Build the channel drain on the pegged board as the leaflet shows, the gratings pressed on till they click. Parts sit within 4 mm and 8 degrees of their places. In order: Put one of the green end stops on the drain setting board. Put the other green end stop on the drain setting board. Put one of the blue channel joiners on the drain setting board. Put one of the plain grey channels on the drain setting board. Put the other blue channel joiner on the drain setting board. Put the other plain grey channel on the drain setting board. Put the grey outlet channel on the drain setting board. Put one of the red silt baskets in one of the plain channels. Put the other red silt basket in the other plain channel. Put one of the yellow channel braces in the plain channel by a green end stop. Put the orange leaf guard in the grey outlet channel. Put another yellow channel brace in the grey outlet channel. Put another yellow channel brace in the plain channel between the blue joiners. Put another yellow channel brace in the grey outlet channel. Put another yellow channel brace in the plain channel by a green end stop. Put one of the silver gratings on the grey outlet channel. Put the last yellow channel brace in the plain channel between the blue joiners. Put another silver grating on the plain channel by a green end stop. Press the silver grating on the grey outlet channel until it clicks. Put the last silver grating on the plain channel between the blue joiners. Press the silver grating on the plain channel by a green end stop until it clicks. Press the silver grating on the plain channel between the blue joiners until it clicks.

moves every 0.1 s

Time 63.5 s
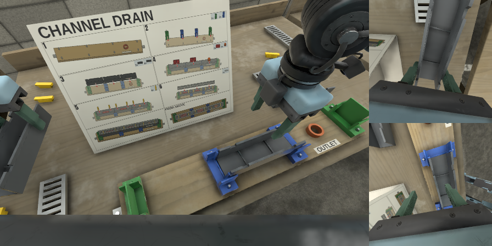C556 R542579301500600500532500405072e613517273 L403583300501600499401501485056e353540242 E500556

R536500542500502500504 L534474470497519499500
R536501542500502500500 L542476477497518499500e508491523
R535501542501503500500 L547480482498518500500e514490534
R535502541501503500500e501503500 L549482486498519500500e519489541
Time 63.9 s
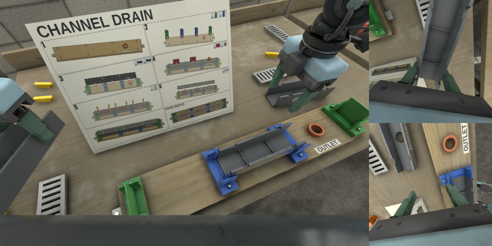C556 R560579321499600500528500404076e617521270 L422572287500600496401501516056e356536251 E500556

R535506541500503500503 L550484488498519499500e526489544
R534511541500503500500 L550487490499519499500e529488544
R530515536501503499500 L550492491499519500500
R524517529501502499500 L550495492500519500500
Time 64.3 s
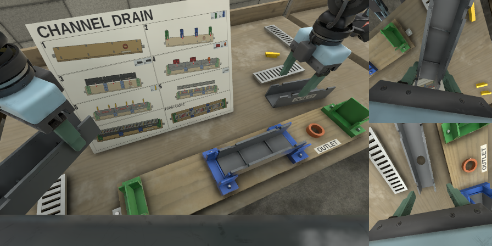C556 R574584338500600500523500403079e616523273 L444567283498600495410501544056e369531270 E500556

R515514519501501500500 L551497494500518499500
R506508508 L551500495500518499500e546494538
R501502502 L552502496501518499500e550492533
L554503496501518499500e552494530
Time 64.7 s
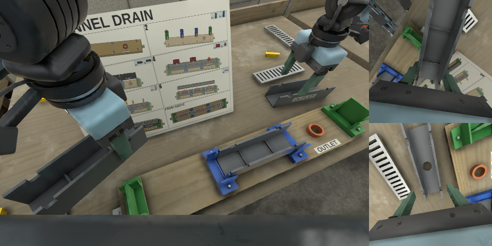C556 R577587341499600500523501403079e615526274 L467567281498600497426501567056e390528287 E500556

L554503496501517499500
L554505495502517499500
L553505493502518498500
L552504491501518498500e553499511
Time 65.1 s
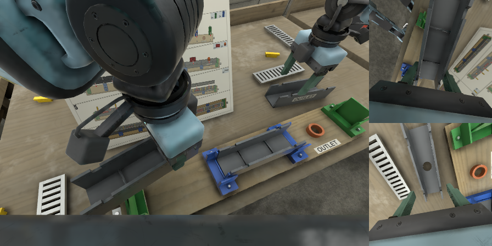C556 R577587341499600501523501403079e614526274 L490570278499600499447500585056e414528296 E500556

L547504491501517499500e549499507
L539503493501513499500e540498503
L525501496500508499500
L512500498500504499500
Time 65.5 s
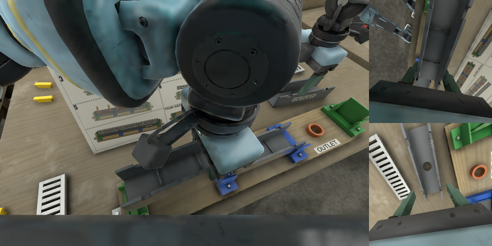C556 R577587341499600501523501403079e614526274 L505571275500600500462500592056e432527298 E500556

L504500499500502500500
hold
hold
hold
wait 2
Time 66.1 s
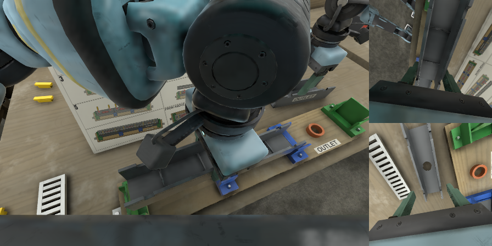C556 R577587341499600501523501403079e615526274 L506571275500600500463500593056e433528298 E500556

R501512500 L497506499
R501524499 L494512499500500499500
R501529499 L496515499
R502525500500501499469 L498513499
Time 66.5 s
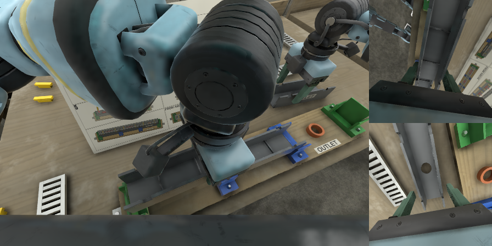C556 R578597341500600500523500403079e615529275 L504576275501600500463500593056e431531298 E500556

R502515500 L498512499
R500506500 L498511499
L498513499
L499516500
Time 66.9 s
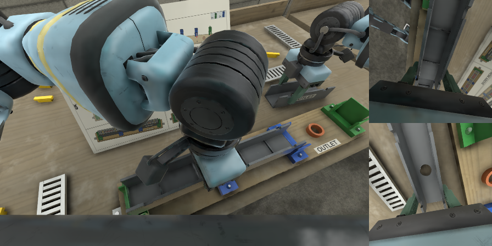C556 R578599341500600500522500402056e615531275 L503582274501600500463500593056e430534299 E500556

L500519501
R500501500 L500521500
L501519500
L500514500
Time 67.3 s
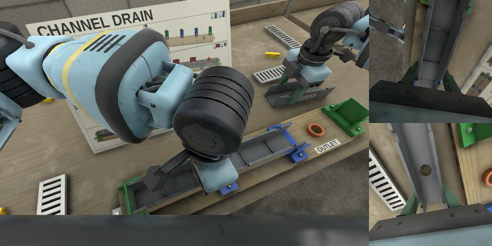C556 R578599341500600500522500402056e615531275 L504590275501600500463500593056e430539299 E500556

L500507500
L500503500
hold
hold
L500502500500500500512
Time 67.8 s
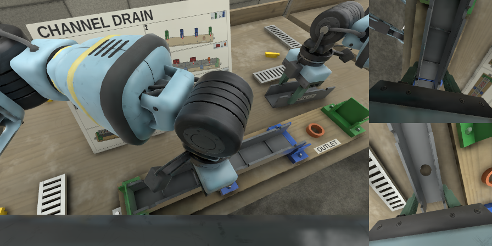C556 R578599341500600500522500402056e615531275 L503591275501600500463500593057e430540299 E500556

hold
hold
hold
R500494499 L500492501
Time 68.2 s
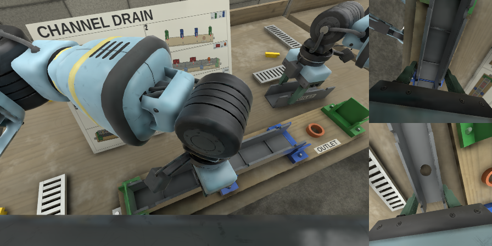C556 R578599341500600500522500402056e615531275 L503591274501600500463500593068e430541299 E500556

R500480496500499500500 L500479501
R500464493501498500500e505483492 L492473502500497500500e492481499
R499454487500497500500e506480490 L479477503500491500500
R498451481500496500500e508481487 L466484504499485500496
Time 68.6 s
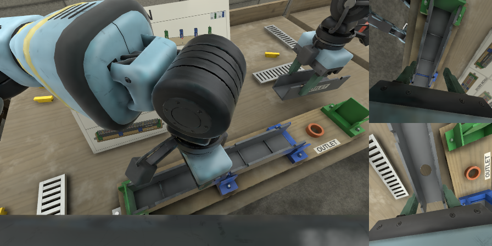C556 R577583337500600501526501403056e617525272 L497581276501600500455500589068e426535299 E500556

R498452477500496500500e510480483 L457489505499482500500
R497460470500496500500 L455491506500481500500
R497471461499496500500 L456491507500482500500
R497484454499496499500 L457492507499482500496
